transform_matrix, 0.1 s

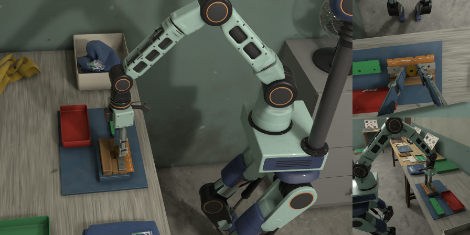R 531 -4 82, -1 0 -100, -21 98 0, 39. Base. Camera 627 1343 1365, -15 -75 -65, -99 13 8
matrix: -0.977 -0.214 -0.009 0.531 -0.214 0.977 0.000 -0.004 0.008 0.002 -1.000 0.082; gripper: 0.039
base: 0.000 0.000 0.000

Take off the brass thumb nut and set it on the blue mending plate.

matrix: -0.965 0.262 -0.008 0.531 0.262 0.965 0.004 -0.003 0.008 0.002 -1.000 0.082
